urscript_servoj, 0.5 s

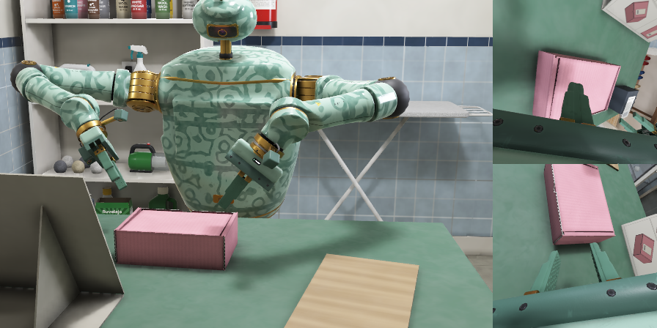R joints 129 69 -123 132 93 -35 -32, 485 -172 133, 43 60 -67, 82 5 58, 46. L joints 111 41 -101 92 130 -59 62, 600 106 132, 19 -59 -79, 0 -80 60, 0. Torso joints 231. Base. Camera 1764 374 500, -95 -18 -24, -19 98 0
servoj([2.2511, 1.2116, -2.1470, 2.2955, 1.6177, -0.6090, -0.5600]) # right
rq_move(149) # right
servoj([1.9414, 0.7226, -1.7573, 1.5971, 2.2688, -1.0283, 1.0740]) # left
rq_move(255) # left
set_torso([0.231])
set_base([0.000, 0.000, 0.0000])

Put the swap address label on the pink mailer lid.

servoj([2.2049, 1.8182, -2.1071, 2.3312, 2.2327, -0.7281, -1.5424]) # right
rq_move(156) # right
servoj([1.9813, 0.6178, -1.7802, 1.5006, 2.3033, -1.1433, 1.0973]) # left
set_torso([0.232])
set_base([0.000, 0.000, -0.0001])
